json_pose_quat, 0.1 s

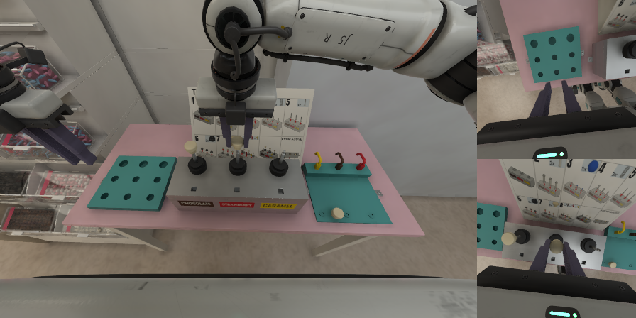R 428 3 222, 21 -1 -98, -3 -100 0, 32. L 385 384 207, 0 0 -100, -3 -100 0, 28. Base. Head 0 52. Camera 145 0 513, 61 0 -79, 0 -100 0
{"right": {"position": [0.428, 0.003, 0.222], "rotation": [0.002, 0.994, -0.015, 0.107], "gripper": 0.032}, "left": {"position": [0.385, 0.384, 0.207], "rotation": [0.000, 1.000, -0.013, 0.001], "gripper": 0.028}, "base": [0.000, 0.000, 0.000], "head": [0.001, 0.909]}

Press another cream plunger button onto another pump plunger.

{"right": {"position": [0.428, 0.003, 0.213], "gripper": 0.024}, "head": [0.002, 0.909]}
